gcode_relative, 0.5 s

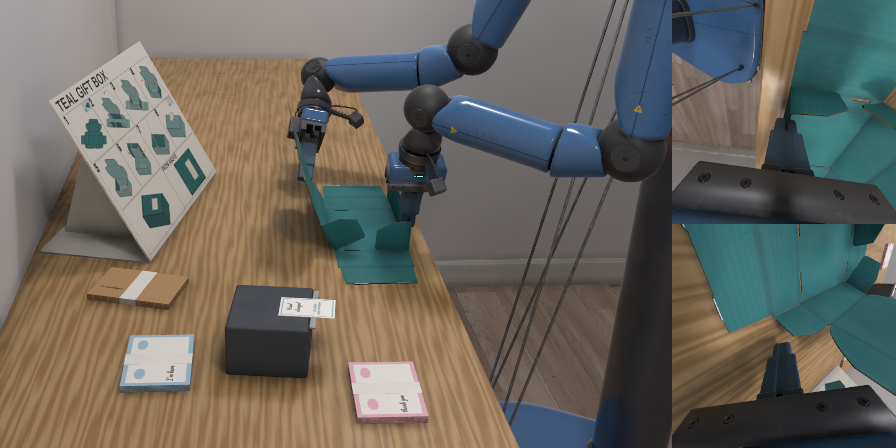R 529 -238 840, 16 70 -70, -7 71 70, 0. L 367 -13 848, 3 -26 -97, 100 0 3, 1. Base. Camera 667 1430 1492, -11 -90 -41, -99 10 4

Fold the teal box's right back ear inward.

T1 G91 G1 X3.7 Y19.9 Z-4.5 A-0.3 B-0.3 C-0.4 S0.0
T2 G91 G1 X0.0 Y0.0 Z0.0 A0.0 B0.0 C0.0 S0.0
